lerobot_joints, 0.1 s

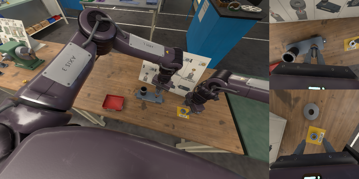R joints 104 50 -125 109 -64 1 -144, 440 -247 910, 0 0 -100, -94 -35 0, 60. L joints 106 -3 -119 78 -63 21 152, 491 -48 958, 0 0 -100, -34 -94 0, 16. Torso joints 779. Base. Camera 126 17 1478, 54 15 -83, 26 -96 0
{"right_j1.pos": 104.1, "right_j2.pos": 50.3, "right_j3.pos": -124.8, "right_j4.pos": 108.7, "right_j5.pos": -64.5, "right_j6.pos": 0.9, "right_j7.pos": -144.3, "right_grip.pos": 54, "left_j1.pos": 105.9, "left_j2.pos": -2.8, "left_j3.pos": -119.5, "left_j4.pos": 78.5, "left_j5.pos": -63.2, "left_j6.pos": 21.2, "left_j7.pos": 152.2, "left_grip.pos": 15, "t1.pos": 778.8, "forward.pos": 0.0, "left.pos": 0.0, "turn_left.pos": 0.0}

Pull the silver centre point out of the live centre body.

{"right_j1.pos": 100.3, "right_j2.pos": 48.8, "right_j3.pos": -125.7, "right_j4.pos": 106.0, "right_j5.pos": -61.4, "right_j6.pos": -1.0, "right_j7.pos": -145.4, "right_grip.pos": 54, "left_j1.pos": 104.6, "left_j2.pos": -3.1, "left_j3.pos": -119.9, "left_j4.pos": 78.1, "left_j5.pos": -62.6, "left_j6.pos": 20.2, "left_j7.pos": 152.2, "left_grip.pos": 0, "t1.pos": 778.8, "forward.pos": 0.1, "left.pos": 0.0, "turn_left.pos": 0.0}
